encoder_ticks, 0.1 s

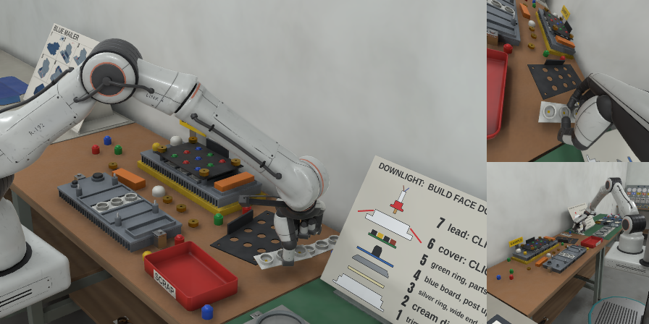R joints 45 45 82 26 71 -134, 595 -336 42, 2 1 -100, 73 69 2, 11, tips 24 42 155, 25 86 156, 9 61 91, -14 58 81, -31 59 74. Torso joints 502. Base. Camera -460 -1275 909, 64 65 -41, 72 -69 1
2559,2559,2980,2341,2859,524,11,24,42,155,25,86,156,9,61,91,-14,58,81,-31,59,74,502,0,0,2048

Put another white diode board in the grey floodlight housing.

2530,2478,3072,2356,2838,537,0,25,50,152,26,79,153,9,63,90,-14,60,79,-30,59,72,502,0,0,2048
